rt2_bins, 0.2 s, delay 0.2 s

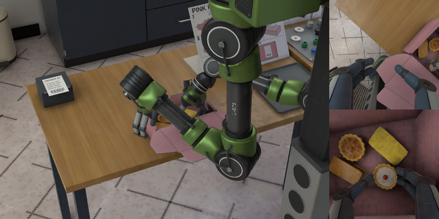R 470 119 832, 10 5 -99, -3 -100 -6, 45, tips 0 -30 145, 12 32 147, -12 32 146. L 362 330 959, 6 4 -100, 57 -82 0, 45, tips 0 32 145, 12 -30 146, -12 -30 146. Base. Camera -792 810 2009, 71 -33 -62, -43 -90 -1

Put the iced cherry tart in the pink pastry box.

0 128 128 128 128 128 128 194 128 128 128 128 128 128 128 128 128 128 128 128 128 128 128 164 128 128 128 128 128 128 128 128 128 128 128 128
